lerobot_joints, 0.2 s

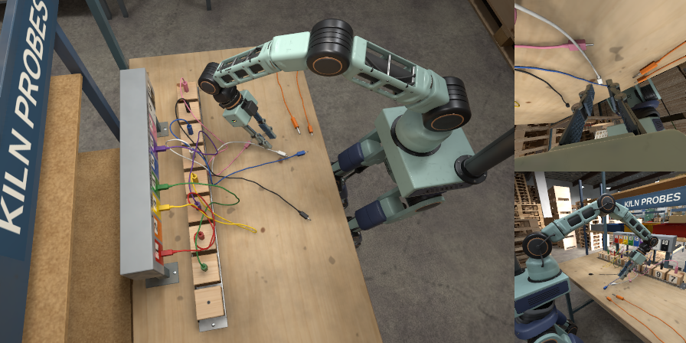R joints 14 60 -12 72 15 89 2, 448 -122 68, -55 34 -76, -53 -85 0, 30. Torso joints 384. Base. Camera 615 405 1008, -11 -40 -91, -98 17 4
{"j1.pos": 13.9, "j2.pos": 60.3, "j3.pos": -11.7, "j4.pos": 72.3, "j5.pos": 15.3, "j6.pos": 88.9, "j7.pos": 2.2, "grip.pos": 22, "t1.pos": 383.5, "forward.pos": 0.0, "left.pos": 0.0, "turn_left.pos": 0.0}

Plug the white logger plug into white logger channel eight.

{"j1.pos": 13.6, "j2.pos": 59.4, "j3.pos": -11.7, "j4.pos": 75.2, "j5.pos": 15.7, "j6.pos": 86.9, "j7.pos": 2.2, "grip.pos": 17, "t1.pos": 383.5, "forward.pos": 0.0, "left.pos": 0.0, "turn_left.pos": 0.0}
